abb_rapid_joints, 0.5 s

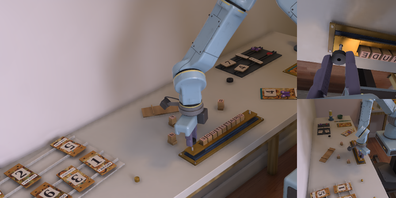R joints -12 40 30 112 -44 42 -151, 450 266 65, 0 0 -100, 41 -91 0, 24. Torso joints 499. Camera -297 951 788, 70 -51 -50, -63 -77 -11
MoveAbsJ [-12.5,40.0,30.0,112.4,-44.2,42.3,-151.0], vmax, fine, tool0;
g_MoveTo 23.6;
Set_torso [498.6];

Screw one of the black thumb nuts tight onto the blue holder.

MoveAbsJ [-13.4,41.8,28.5,112.7,-45.3,39.7,-148.9], vmax, fine, tool0;
g_MoveTo 0.0;
